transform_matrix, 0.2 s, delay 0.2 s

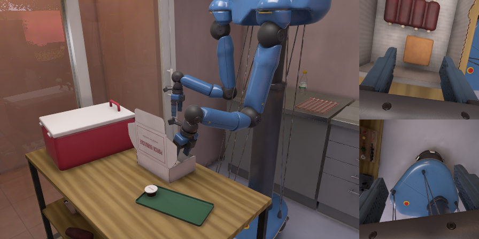R 306 -338 78, 5 -2 -100, -67 -74 -2, 94. L 503 210 88, 14 -33 -93, -93 -37 -1, 62. Base. Camera 890 1212 674, -34 -87 -36, -93 37 -2
right matrix: 0.743 -0.667 0.045 0.306 -0.667 -0.745 -0.017 -0.338 0.045 -0.017 -0.999 0.078; gripper: 0.094
left matrix: 0.339 -0.930 0.144 0.503 -0.869 -0.368 -0.332 0.210 0.361 -0.012 -0.932 0.088; gripper: 0.062
base: 0.000 0.000 0.000

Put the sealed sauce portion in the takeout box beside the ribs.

right matrix: 0.743 -0.667 0.046 0.306 -0.667 -0.745 -0.018 -0.337 0.046 -0.017 -0.999 0.078
left matrix: 0.388 -0.905 0.172 0.490 -0.835 -0.424 -0.351 0.289 0.391 -0.007 -0.920 0.103; gripper: 0.069
